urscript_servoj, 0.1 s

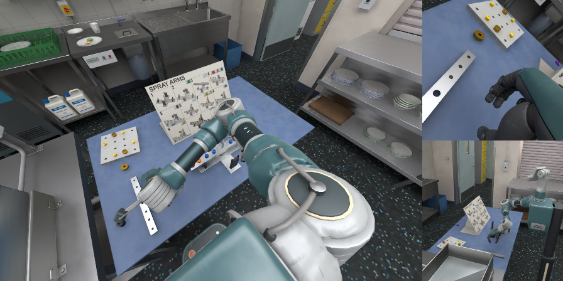R joints 68 25 -105 128 -158 93 -76, 381 38 78, 1 0 -100, 100 7 1, 35, tips 15 22 124, 23 72 125, 6 72 125, -10 40 66, -21 39 59. Torso joints 800. Base. Head -35 54. Camera 113 -44 651, 48 -33 -81, -57 -82 0
servoj([1.1804, 0.4383, -1.8341, 2.2315, -2.7565, 1.6270, -1.3297])
rq_move(161)
set_thumb([0.015, 0.022, 0.124])
set_index([0.023, 0.072, 0.125])
set_middle([0.006, 0.072, 0.125])
set_ring([-0.010, 0.040, 0.066])
set_little([-0.021, 0.039, 0.059])
set_torso([0.800])
set_base([0.000, 0.000, 0.0000])
set_head([-0.6072, 0.9491])

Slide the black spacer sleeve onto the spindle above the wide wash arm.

servoj([1.2161, 0.2242, -1.8789, 2.1014, -2.6772, 1.6888, -1.1799])
rq_move(155)
set_thumb([0.015, 0.020, 0.124])
set_index([0.023, 0.073, 0.125])
set_middle([0.006, 0.073, 0.125])
set_ring([-0.010, 0.040, 0.067])
set_base([0.000, 0.000, 0.0001])
